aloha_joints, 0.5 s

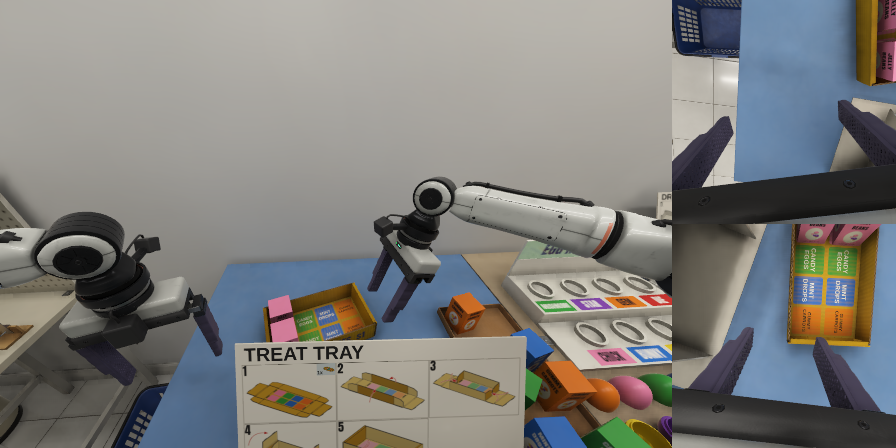R joints 91 35 -91 89 104 -79 -51, 488 -100 965, -8 27 -96, 97 25 -1, 73. L joints 111 68 -113 125 95 -83 75, 362 286 963, 0 0 -100, 34 -94 0, 128. Torso joints 390. Base. Camera 159 0 1379, 84 0 -54, 0 -100 0
[1.941, 1.188, -1.965, 2.189, 1.655, -1.449, 1.315, 1.00, 1.586, 0.605, -1.596, 1.554, 1.807, -1.380, -0.896, 0.57, 0.390, 0.000, 0.000, 0.000]

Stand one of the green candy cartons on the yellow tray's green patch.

[1.921, 1.189, -1.950, 2.191, 1.646, -1.452, 1.318, 1.00, 1.592, 0.962, -1.631, 1.743, 1.733, -1.440, -0.999, 0.57, 0.391, 0.000, 0.000, -0.001]
